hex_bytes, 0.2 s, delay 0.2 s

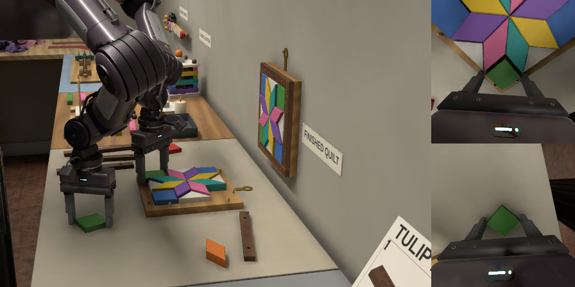R -273 584 1191, 0 100 0, -99 0 17, 76. L -158 567 1433, 0 100 0, -54 0 -84, 83. Base. Camera 600, 0 32 95, 100 -1 0

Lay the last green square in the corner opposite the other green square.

7F77FA7618008008005B88058057E08008008003FC800800800
